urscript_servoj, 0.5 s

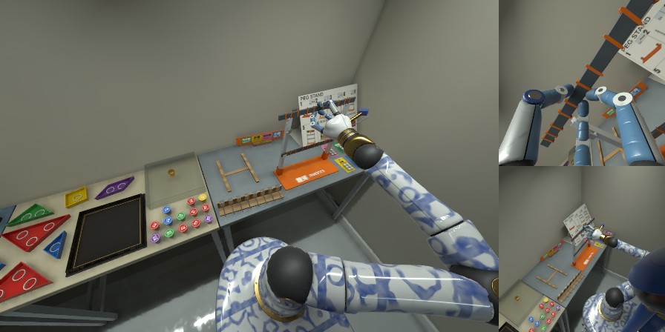R joints 126 78 101 123 44 -2 59, 470 -341 382, 100 -5 3, 2 -5 -100, 18, tips 0 -22 146, 10 9 143, -12 10 143. Torso joints 535. Base. Head -22 48. Camera 13 121 738, 62 -25 -74, -38 -93 0
servoj([2.1949, 1.3646, 1.7631, 2.1507, 0.7750, -0.0370, 1.0226])
rq_move(222)
set_thumb([0.000, -0.022, 0.146])
set_index([0.010, 0.009, 0.143])
set_middle([-0.012, 0.010, 0.143])
set_torso([0.535])
set_base([0.000, 0.000, 0.0000])
set_head([-0.3845, 0.8388])

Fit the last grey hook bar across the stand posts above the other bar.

servoj([2.1338, 1.4713, 1.5659, 1.9594, 0.7074, 0.2275, 0.9638])
rq_move(249)
set_thumb([0.000, -0.015, 0.144])
set_index([0.008, 0.004, 0.142])
set_middle([-0.011, 0.006, 0.142])
set_base([0.000, 0.000, 0.0001])
